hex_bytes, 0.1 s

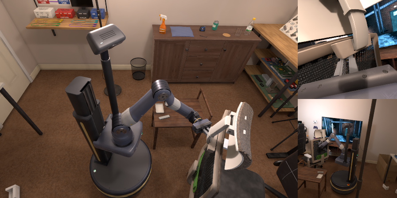R 396 826 468, 39 -21 -90, -92 1 -40, 11. Base. Camera 1783, 3 74 67, 100 -4 0

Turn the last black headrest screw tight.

8008008058B47FF824FFF800800800
